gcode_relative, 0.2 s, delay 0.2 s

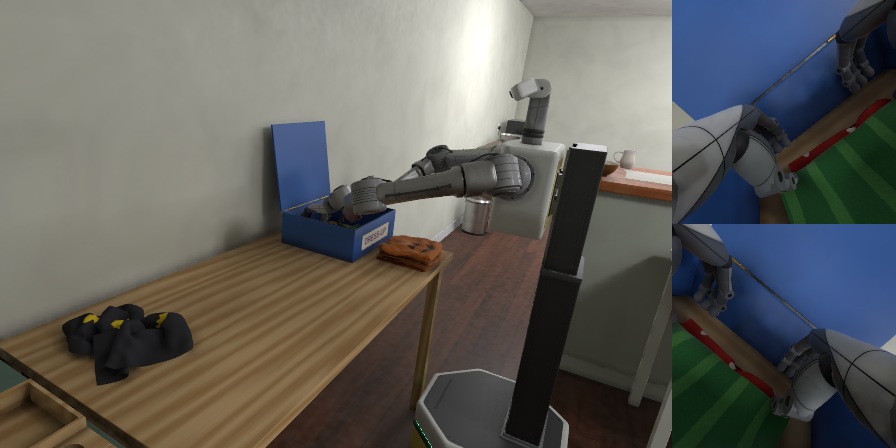R 812 -95 833, 23 3 -97, 97 12 23, 40, tips 14 23 134, 25 79 135, 6 79 135, -11 79 131. L 812 79 832, 23 -2 -97, -97 10 -23, 40, tips 14 -23 134, 25 -79 135, 7 -79 135, -11 -79 132. Base. Camera -110 1571 1426, 46 -84 -31, -86 -50 7

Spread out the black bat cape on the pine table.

T1 G91 G1 X-1.4 Y0.3 Z17.9 A-0.5 B2.0 C0.3 S47.9
T1 M100 (thumb) -1.0 -2.0 0.0
T1 M100 (index) 0.0 2.0 0.0
T1 M100 (middle) 0.0 2.0 0.0
T1 M100 (ring) 0.0 2.0 0.0
T2 G91 G1 X-1.5 Y0.5 Z18.7 A0.1 B2.4 C-1.0 S48.2
T2 M100 (thumb) -1.0 2.0 0.0
T2 M100 (index) 0.0 -2.0 0.0
T2 M100 (middle) 0.0 -2.0 0.0
T2 M100 (ring) 0.0 -2.0 0.0
